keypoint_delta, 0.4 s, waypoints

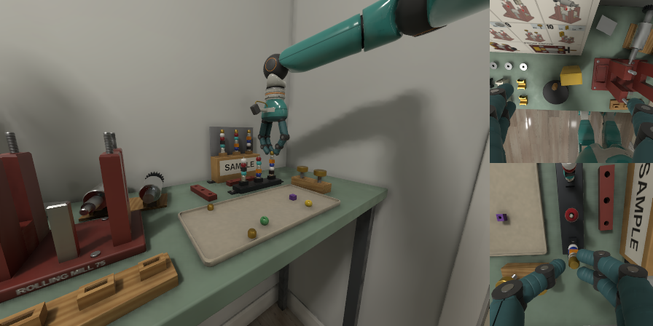R 88 52 511, 0 100 0, -58 0 82, 12, tips 0 -15 145, 12 14 146, -12 14 146. L -421 -135 124, 0 100 0, 83 0 56, 126, tips 0 75 145, 12 -74 147, -12 -74 147. Base. Head -34 10. Camera 944, 0 18 98, 100 0 0

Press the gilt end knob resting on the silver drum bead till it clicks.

R501493499503500496498500504t500501500i500500500m500500500
